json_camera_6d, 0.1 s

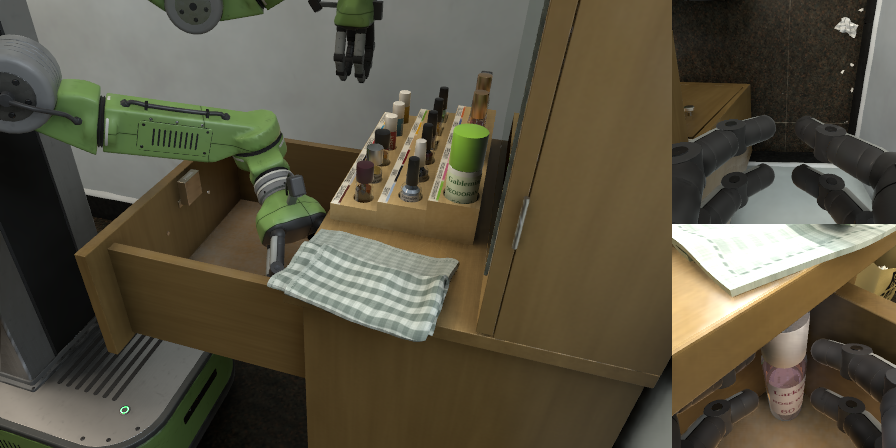R -19 91 691, 39 85 -34, -89 26 -38, 35, tips 19 -26 146, 18 26 147, -18 26 147, -18 -26 146. L 36 -297 1039, -1 82 57, 30 -54 78, 12, tips 18 14 147, 18 -14 146, -18 -14 146, -18 14 147. Base. Camera 564, 1 -82 -57
{"right": {"position": [-0.019, 0.091, 0.691], "rotation": [0.238, -0.457, -0.857, -0.888, 0.256, -0.383], "gripper": 0.035, "thumb": [0.019, -0.026, 0.146], "index": [0.018, 0.026, 0.147], "middle": [-0.018, 0.026, 0.147], "ring": [-0.018, -0.026, 0.146]}, "left": {"position": [0.036, -0.297, 1.039], "rotation": [-0.954, -0.178, 0.240, 0.299, -0.544, 0.784], "gripper": 0.012, "thumb": [0.018, 0.014, 0.147], "index": [0.018, -0.014, 0.146], "middle": [-0.018, -0.014, 0.146], "ring": [-0.018, 0.014, 0.147]}, "base": [0.000, 0.000, 0.000]}

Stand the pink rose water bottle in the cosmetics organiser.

{"right": {"position": [-0.019, 0.091, 0.691], "rotation": [0.238, -0.457, -0.857, -0.888, 0.256, -0.383], "gripper": 0.026, "thumb": [0.019, -0.021, 0.146], "index": [0.018, 0.021, 0.147], "middle": [-0.018, 0.021, 0.147], "ring": [-0.018, -0.021, 0.146]}, "left": {"position": [0.036, -0.297, 1.039], "rotation": [-0.954, -0.178, 0.240, 0.299, -0.544, 0.784], "gripper": 0.011, "thumb": [0.018, 0.014, 0.147], "index": [0.018, -0.014, 0.146], "middle": [-0.018, -0.014, 0.147], "ring": [-0.018, 0.014, 0.147]}, "base": [0.000, 0.000, 0.000]}
